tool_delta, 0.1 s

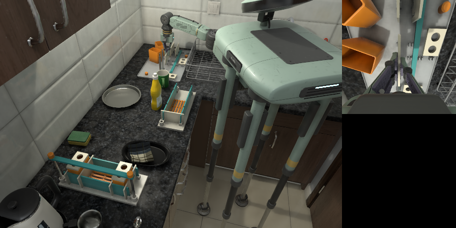R -27 822 1617, -1 100 0, 97 1 -24, 4. Base. Camera 907, 0 65 76, 100 0 0

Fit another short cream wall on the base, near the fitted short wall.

R468522472499500489496 B500500500
